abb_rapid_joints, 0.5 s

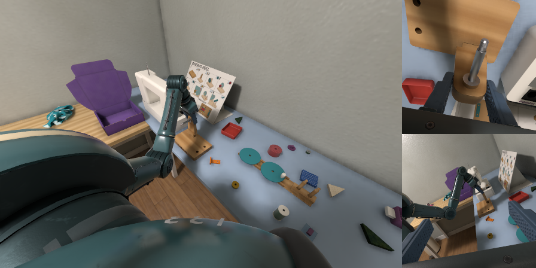R joints 6 44 28 118 -52 81 -28, 363 -256 354, 24 97 -7, 93 -25 -27, 110. L joints 38 14 15 91 12 -115 151, 537 374 133, 29 -6 -96, 26 96 2, 45. Torso joints 382. Base. Head 32 43. Camera 100 44 536, 62 39 -68, 53 -85 0
T_ROB_R: MoveAbsJ [6.3,44.4,27.7,118.1,-52.2,80.9,-27.9], vmax, fine, tool0;
T_ROB_R: g_MoveTo 110.0;
T_ROB_L: MoveAbsJ [37.6,14.0,14.8,90.8,11.8,-115.2,151.0], vmax, fine, tool0;
T_ROB_L: g_MoveTo 45.3;
Set_torso [382.3];
Set_base [0.0,0.0,0.0];
Set_head [32.1,42.7];

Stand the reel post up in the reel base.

T_ROB_R: MoveAbsJ [6.1,44.2,27.8,118.0,-52.3,81.0,-28.1], vmax, fine, tool0;
T_ROB_L: MoveAbsJ [35.7,14.3,14.2,90.6,12.7,-112.8,151.5], vmax, fine, tool0;
T_ROB_L: g_MoveTo 35.3;
Set_torso [383.8];
Set_base [0.0,-0.1,0.0];
